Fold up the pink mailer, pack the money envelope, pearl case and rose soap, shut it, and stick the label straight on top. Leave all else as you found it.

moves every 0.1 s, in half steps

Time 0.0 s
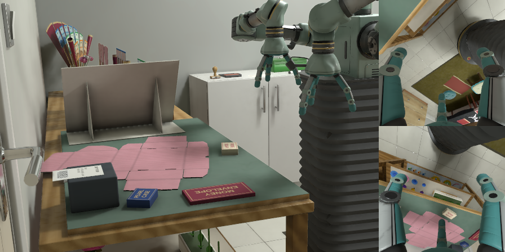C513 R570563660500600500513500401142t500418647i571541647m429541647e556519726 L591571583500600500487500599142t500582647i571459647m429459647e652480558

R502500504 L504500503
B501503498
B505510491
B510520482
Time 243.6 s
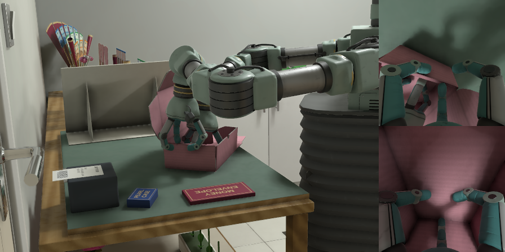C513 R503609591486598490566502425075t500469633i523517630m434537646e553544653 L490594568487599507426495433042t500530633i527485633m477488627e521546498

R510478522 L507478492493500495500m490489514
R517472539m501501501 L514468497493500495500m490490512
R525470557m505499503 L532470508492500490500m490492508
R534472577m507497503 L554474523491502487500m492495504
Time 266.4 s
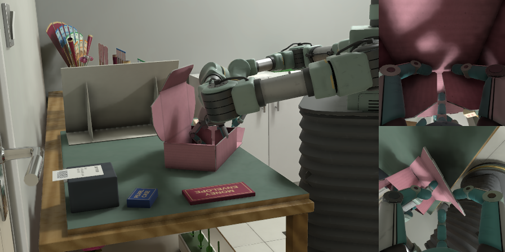C513 R529600649478577440594532506046t500469633i527516633m474515632e606549714 L515609624496598519402499483074t500530632i525485629m433461646e519557544

R491476475511500496500 Lm505502503
R490476469516500496500 Lm501501501
R488476466516498496500
R488476466511500496500i496498498 Lm500502500
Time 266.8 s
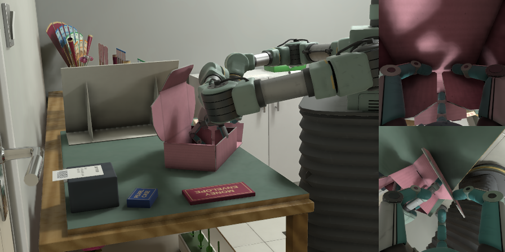C513 R528596645480582446595529509045t500469633i526515632m474515632e601545712 L514609624496598520402500483074t500530633i525485630m434462647e519558543

R493484474507500496500
R497490486504500498500i497498499 Lm498500500
Lm496499500
hold
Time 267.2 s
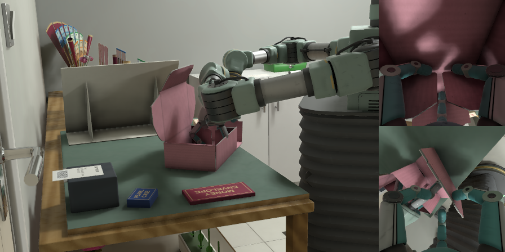C513 R527595643481583447596528510044t500469633i525515631m474515632e598543711 L515609624496598519402499483072t500530632i524485629m436463647e519557544

Ri498499500
hold
R502504504
R505514513498500501500i498499500
R508526523
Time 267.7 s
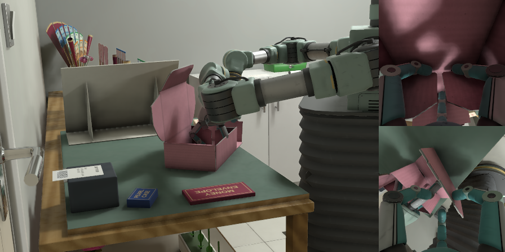C513 R527595643481583447595528510044t500469633i525515632m474515632e598543711 L515609624496598519401499483072t500530632i524485629m436463647e519557544

R508532527
R508536523i499499501 L502504499
R505540518 L499468489
R504536511502500499500 L492432473m498498499
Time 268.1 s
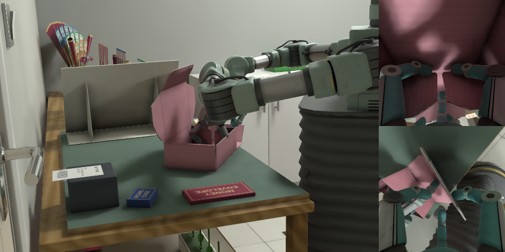C513 R528601647481582447595528510044t500469633i525514633m474515632e601546712 L514609624496598517401499483074t500530633i524485631m434463647e519556544

Ri501500500 L485398451m499498499
Ri501501500 L480392431
Ri502501500 L476402419m501500500e487444432
Ri501501500 L472428412
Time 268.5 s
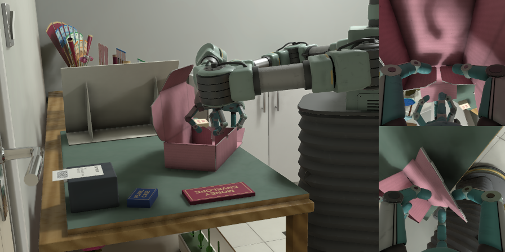C513 R529604648481583447595528510044t500469633i525514633m474515632e601547712 L511593615494599516402497483076t500530633i526485632m433461646e516545536

L468462405
L467504402
L467542399
L468572401
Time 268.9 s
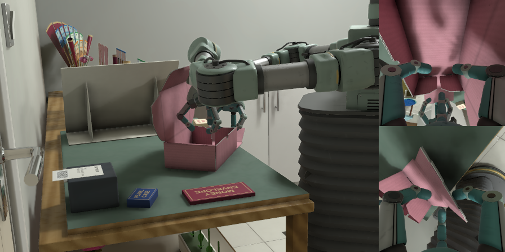C513 R529604648481583447596528510045t500469633i526515633m474515632e601547712 L506591600495599516402497483075t500530633i526485632m434462646e516544521

L469588403
L474586420
L485570449
L494554476
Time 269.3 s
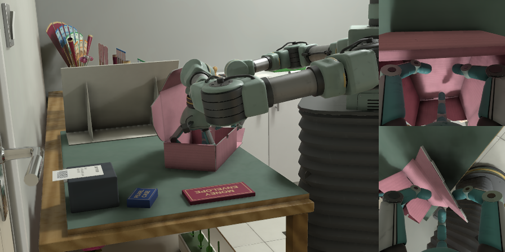C513 R529604648481583447596528510045t500469633i526515633m474515632e601547712 L501605586495599516402498483075t500530633i526485632m434462646e519552508

L500546491
L501534497
L501522497
hold
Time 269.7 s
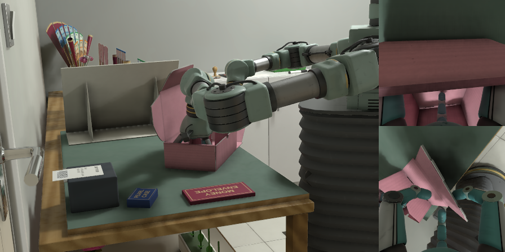C513 R529604648481583447595528510045t500469633i526515633m474515632e601547712 L501609585495599516402498483075t500530633i525485630m433461646e520555507

Lm503501502
Lm504502502
Lm506502503
Lm507503503
Lm508504503
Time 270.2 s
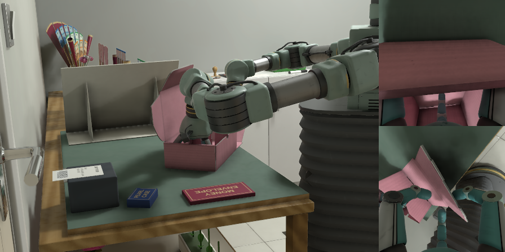C513 R529604648481583447595528510045t500469633i526515633m474515632e601547712 L501610585495598517402498483075t500530632i525485629m433461647e520556507

R500498500
hold
R499498503
hold
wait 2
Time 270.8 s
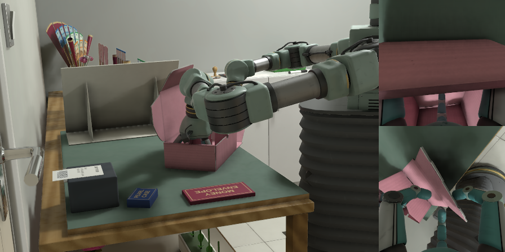C513 R529604648481583447595528510045t500469633i526515633m474515632e601547712 L501610585495598517402498483075t500530632i525485629m433461647e520556507

hold
R496500484502500499500
R490498469504500498500
R485498456505500497500
R483494452506500499500
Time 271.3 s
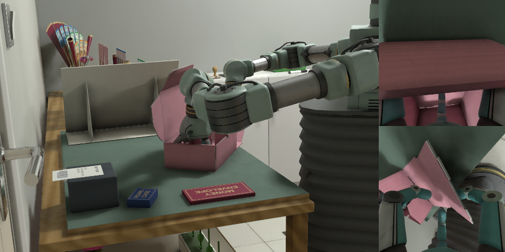C513 R527604645482584448596527510045t500469633i526515633m474515632e598547711 L501610585495598517402498483075t500530632i525485629m433461647e520556507

R485476456508500498500
R488454461510500497500
R487436464
R488432461
